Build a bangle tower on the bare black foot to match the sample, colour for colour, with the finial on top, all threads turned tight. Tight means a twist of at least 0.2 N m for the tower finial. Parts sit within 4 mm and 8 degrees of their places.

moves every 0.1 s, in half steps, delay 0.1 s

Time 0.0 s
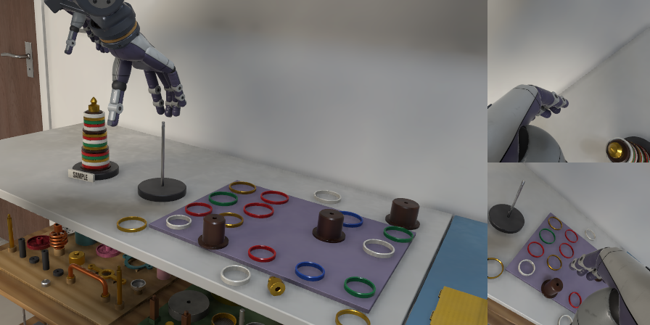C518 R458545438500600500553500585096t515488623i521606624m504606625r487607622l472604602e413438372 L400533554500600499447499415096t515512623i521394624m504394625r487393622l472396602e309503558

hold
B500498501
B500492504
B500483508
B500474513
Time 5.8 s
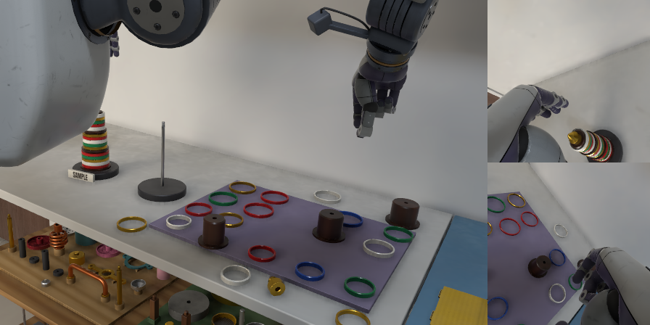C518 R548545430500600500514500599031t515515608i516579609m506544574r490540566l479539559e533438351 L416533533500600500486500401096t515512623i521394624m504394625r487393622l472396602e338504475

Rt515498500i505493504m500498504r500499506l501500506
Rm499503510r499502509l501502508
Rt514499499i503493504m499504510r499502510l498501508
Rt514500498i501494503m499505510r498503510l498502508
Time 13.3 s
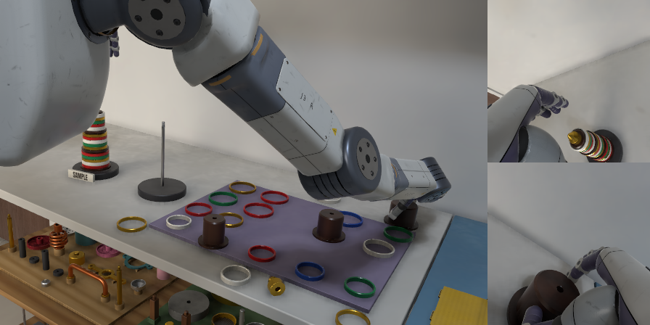C518 R607609501510592537548463580074t551512604i521571626m504632619r485627612l467614595e536552409 L416533532500600500486500401096t515512623i521394624m504394625r487393622l472396602e338504475

hold
hold
hold
R496482500
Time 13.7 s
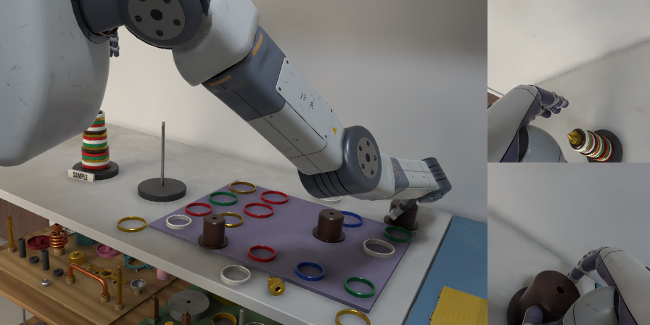C518 R607609501510592537547463580074t551512603i520570625m504632619r485627612l467614595e537552409 L416533533500600500486500401096t515512623i521394624m504394625r487393622l472396602e338504475

R484462503500498500500
R451448510500490500500
R414452517500484500500 L498500498
R392456521500480500500
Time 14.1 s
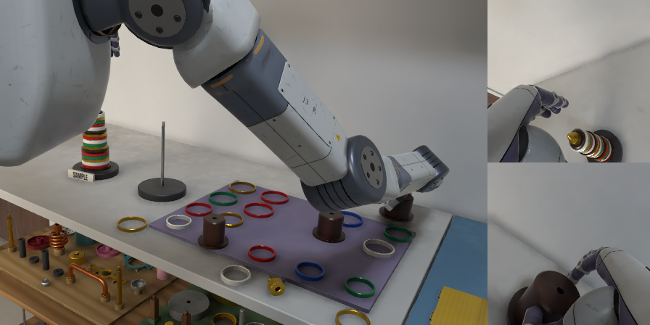C518 R601603502508593537544463582074t551511604i520569625m504632619r485627612l467614595e537554403 L417533533500600499486500401096t515512623i521394624m504394625r487393622l472396602e338504475

R386458522502478500500
R386458522502478502500
R388460522500478502500
R388460522500478502500
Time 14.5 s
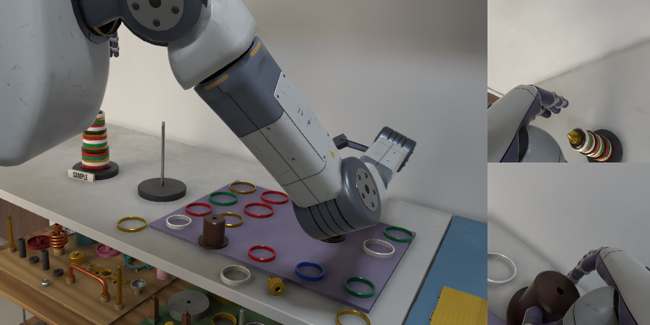C518 R576593507503592538531463588074t551511604i520569625m504632619r485627612l467615595e533561394 L416533532500600499486500401096t515512623i521394624m504394625r487393622l472396602e338504475

R385460524500478500500
R386460522500478500500
R385460524500478502500e479514508
R388460522500478502500
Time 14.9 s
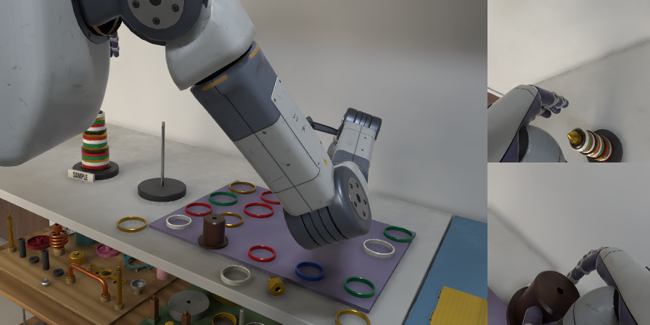C518 R557587511498593538519463591074t551511604i520569625m504632619r485627612l467615595e531563393 L416533532500600499486500401096t515512623i521394624m504394625r487393622l472396602e338504475

R388458522500478502500
R388458522500478500500
R390460522500478500500
R387460524500478502500
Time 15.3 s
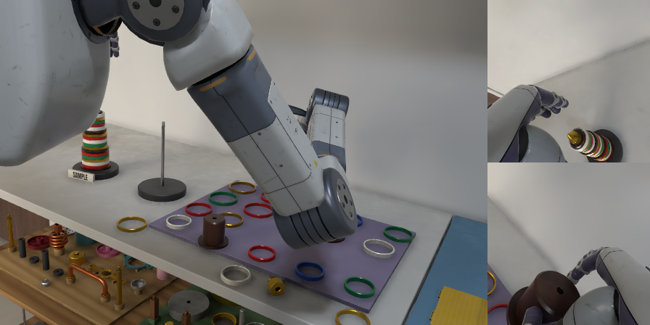C518 R532578516492593537504463593074t551511604i520569625m504632619r485627612l467615595e526565397 L416533532500600500486500401096t515512623i521394624m504394625r487393622l472396602e338504475

R385460524500478502500
R386458522500478500500
R388460522500478500500
R390460522500478502500
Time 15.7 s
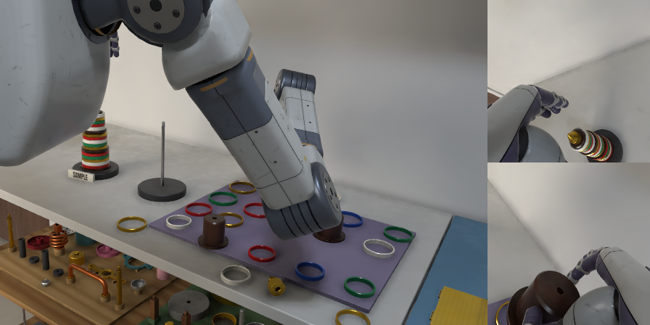C518 R509570520487593535490463593074t551511604i520569625m504632619r485627612l467615595e522565405 L416533532500600500486500401096t515512623i521394624m504394625r487393622l472396602e338504475

R388460522500478502500e463500551
R388460522502480500500
R386460522502480500500
R386464522500480500500
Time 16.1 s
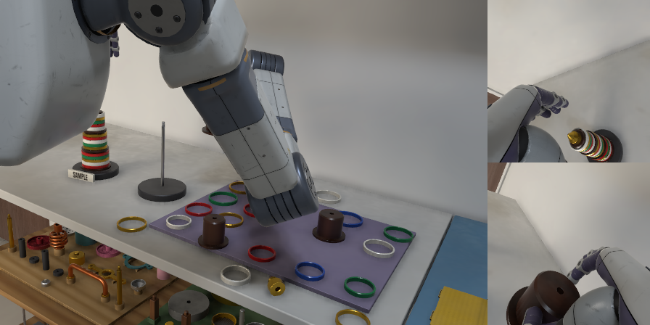C518 R490564524482592534479463591074t551511604i520569625m504632619r485627612l467615595e517565413 L416533532500600500486500401096t515512623i521394624m504394625r487393622l472396602e338504475

R386468522500484502500
R390478522500488502500
R400488519
R422496515
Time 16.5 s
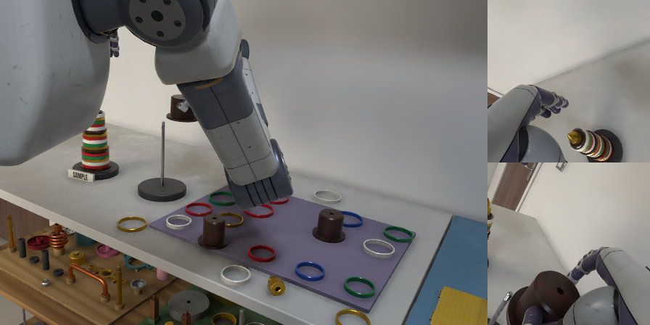C518 R468558528478592532470463588074t551511604i520569625m504632619r485627612l467615595e508563423 L416533532500600500486500401096t515512623i521394624m504394625r487393622l472396602e338504475

R445498509
R473498506
hold
R500500500
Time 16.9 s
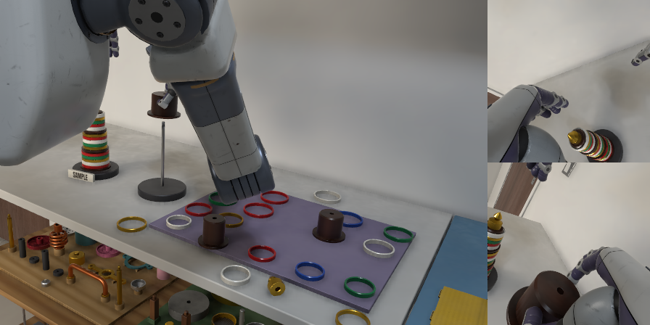C518 R458558530478592531470463588074t551511604i520569625m504632619r485627612l467615595e501563427 L416533532500600500486500401096t515512623i521394624m504394625r487393622l472396602e338504475

hold
hold
R498512496500500498500
R499526492500500496500
R499532492
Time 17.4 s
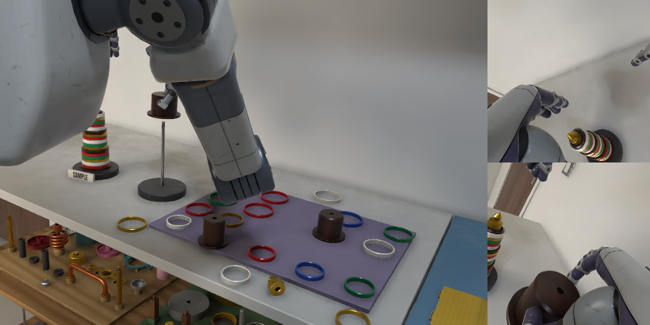C518 R458559530479592532470463588074t551511604i520569625m504632619r485627612l467615595e501564426 L416533532500600500486500401096t515512623i521394624m504394625r487393622l472396602e338504475

R500530496500500498500
R500544500
R500562500
R500574500
